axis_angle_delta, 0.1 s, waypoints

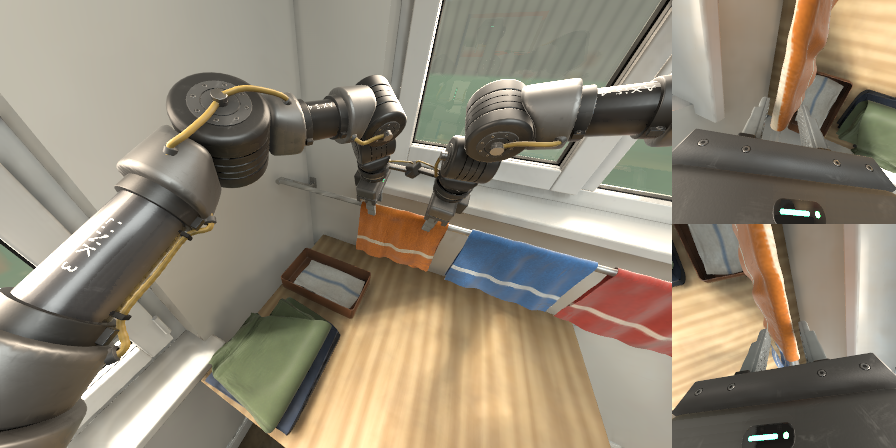R 597 -209 396, 40 -2 -92, 84 -39 37, 40. L 658 -77 396, 33 -15 -93, -85 39 -36, 40. Base. Head 3 39. Camera 137 5 743, 78 4 -63, 5 -100 0

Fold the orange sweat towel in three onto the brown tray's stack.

right position: 0.4 -0.4 -1.2; rotation: 0.16 -0.97 -0.18 0.2
left position: 0.4 -0.2 -1.2; rotation: -0.02 -1.00 -0.08 0.2
base: 0.1 0.0 0.0
head: -0.2 0.1
